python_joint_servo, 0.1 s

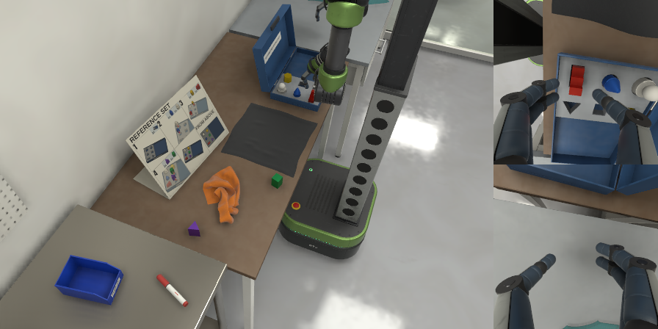R joints 57 8 83 -25 -103 -76, 290 -570 142, 20 14 -97, 95 23 23, 60, tips 0 -39 145, 12 38 146, -12 38 146. L joints -82 -9 93 -40 -82 -90, 197 -92 100, 0 0 -100, 100 6 0, 49, tips 0 34 145, 12 -33 147, -12 -32 146. Torso joints 831. Base. Camera -87 1353 1363, 25 -57 -78, -92 -39 -1
right.servo_j([1.003, 0.133, 1.456, -0.432, -1.797, -1.335])
right.gripper.move(0.060)
right.move_thumb(0.000, -0.039, 0.145)
right.move_index(0.012, 0.038, 0.146)
right.move_middle(-0.012, 0.038, 0.146)
left.servo_j([-1.426, -0.148, 1.615, -0.702, -1.432, -1.570])
left.gripper.move(0.049)
left.move_thumb(0.000, 0.034, 0.145)
left.move_index(0.012, -0.033, 0.147)
left.move_middle(-0.012, -0.032, 0.146)
torso.move(0.831)
base.move(0.000, 0.000, 0.000)

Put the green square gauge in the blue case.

left.servo_j([-1.424, -0.152, 1.621, -0.704, -1.441, -1.560])
left.gripper.move(0.052)
left.move_thumb(0.000, 0.035, 0.145)
left.move_index(0.012, -0.034, 0.147)
left.move_middle(-0.012, -0.034, 0.146)
